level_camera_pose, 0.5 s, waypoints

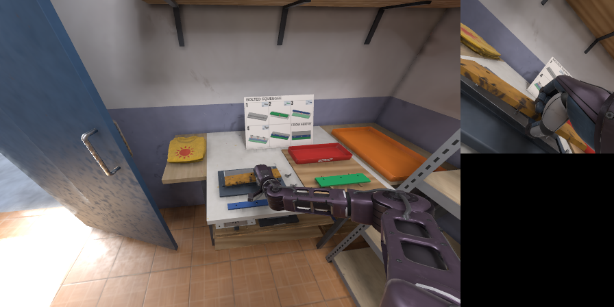R 112 494 472, -8 81 58, -10 -59 80, 0, tips 13 16 93, 16 26 77, 5 28 76, -8 26 74, -17 33 50. Base. Camera 555, 0 62 78, 100 0 0
R528624368492581558490441580000t500500500i500500500m500500500r500500500l500500500 B500500500

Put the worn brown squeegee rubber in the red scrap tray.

R528616368493583555490444582000t501503498i500499501m499500501r501500503l499500500
